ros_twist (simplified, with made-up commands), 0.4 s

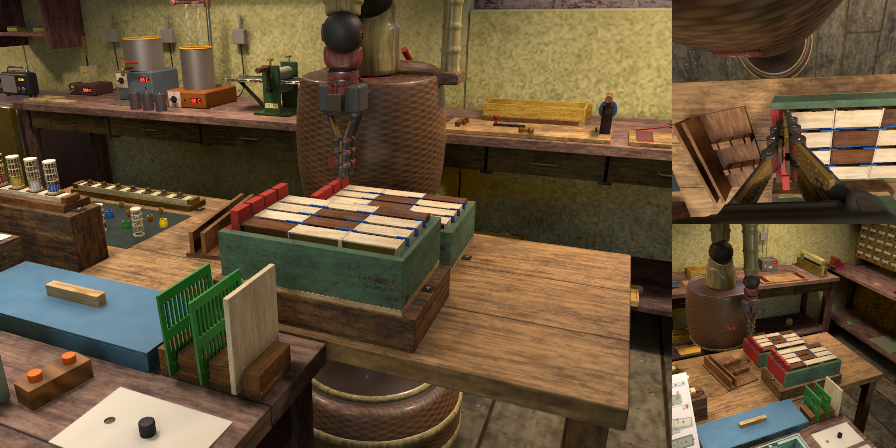R 309 58 871, 2 0 -100, -1 100 0, 0. Base. Camera 1450 569 1211, -85 -40 -35, -42 91 -2

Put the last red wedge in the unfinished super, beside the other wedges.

twist: {linear: {x: 0.003, y: -0.001, z: 0.069}, angular: {x: 0.00, y: 0.00, z: 0.00}}
gripper: {position: 0.040}
cmd_vel: {linear: {x: 0.000, y: 0.000}, angular: {z: 0.000}}
